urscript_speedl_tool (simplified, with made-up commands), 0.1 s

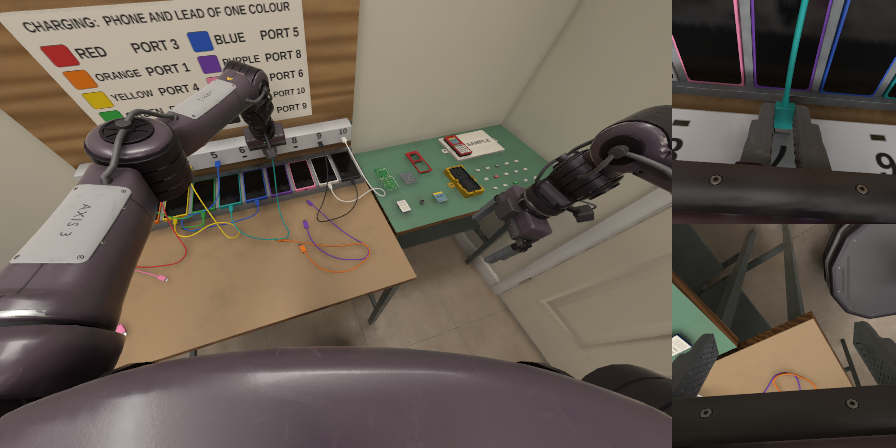R 357 460 282, -25 97 3, -12 0 -99, 110. L -220 487 625, -11 92 37, -96 0 -30, 15. Base. Head 0 55. Camera 637, 0 82 57, 100 0 0

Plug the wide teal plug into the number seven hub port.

right: speedl(in_tool([0.003, 0.004, -0.002, 0.00, 0.00, 0.00]), a=5)
right: rq_move(0)
left: speedl(in_tool([-0.028, 0.002, 0.012, 0.00, 0.00, 0.00]), a=5)
left: rq_move(255)
set_base([-0.003, -0.001, 0.00])
set_head([0.00, 0.00])
